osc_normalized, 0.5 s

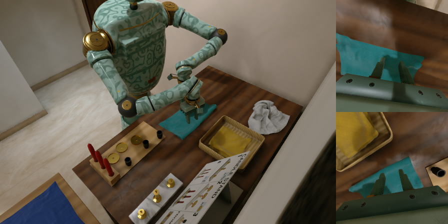R 496 -57 108, 5 1 -100, -28 -96 -3, 38. L 353 56 76, 5 2 -100, 0 100 2, 38. Base. Camera 897 -651 897, -48 50 -72, 74 67 -2

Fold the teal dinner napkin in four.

[-0.032, 0.419, -0.318, 0.004, 0.094, 0.367, 0.31, -0.005, -0.181, -0.172, -0.026, -0.023, -0.010, 0.31, 0.000, 0.000, 0.000]
